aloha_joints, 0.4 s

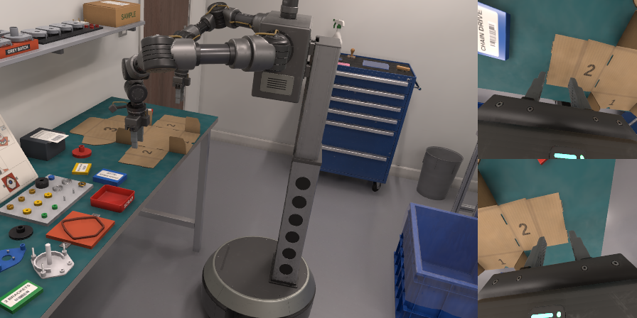R joints 92 32 -118 96 -59 1 -27, 526 -247 96, 0 8 -100, 0 -100 -8, 45. L joints 92 38 -117 96 -60 2 -33, 525 286 96, 0 -9 -100, 0 -100 9, 45. Torso joints 851. Base. Camera -39 1702 791, 11 -89 -44, -98 -17 11
[1.598, 0.662, -2.034, 1.669, -1.050, 0.027, -0.575, 0.41, 1.612, 0.566, -2.060, 1.677, -1.031, 0.026, -0.476, 0.41, 0.851, 0.000, 0.000, 0.000]

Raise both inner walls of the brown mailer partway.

[1.482, 0.616, -2.083, 1.557, -0.935, -0.014, -0.634, 0.41, 1.498, 0.517, -2.116, 1.558, -0.919, -0.014, -0.535, 0.41, 0.851, 0.000, 0.000, 0.000]
